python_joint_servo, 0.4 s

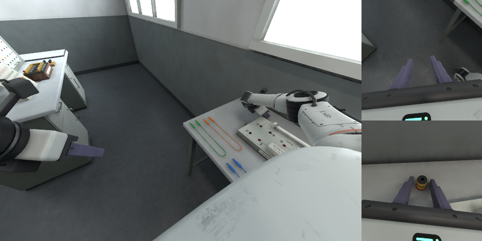R joints 62 61 -97 41 -133 65 110, 381 -824 20, -18 -77 -61, -97 24 -1, 46. L joints 89 45 -73 127 -99 86 47, 428 96 243, 35 -25 -90, -57 -82 0, 49. Torso joints 380. Base. Head -30 45. Camera 140 -41 552, 61 -35 -71, -50 -87 0
right.servo_j([1.088, 1.071, -1.692, 0.722, -2.329, 1.126, 1.924])
right.gripper.move(0.046)
left.servo_j([1.545, 0.782, -1.271, 2.214, -1.734, 1.502, 0.812])
left.gripper.move(0.049)
torso.move(0.380)
base.move(0.000, 0.000, 0.000)
head.move(-0.525, 0.785)

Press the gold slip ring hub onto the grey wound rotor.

right.gripper.move(0.000)
